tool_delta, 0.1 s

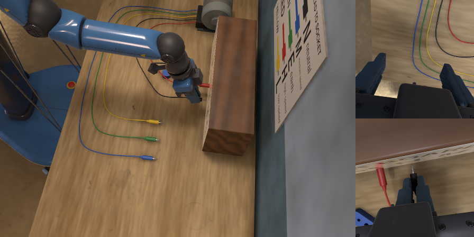R 101 905 567, 37 93 -5, -13 -1 -99, 11. L -68 835 985, 0 100 0, -11 0 -99, 94. Camera 966, 5 88 48, 100 -5 0

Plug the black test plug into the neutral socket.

R505500501500500500489 L500500500500500500500
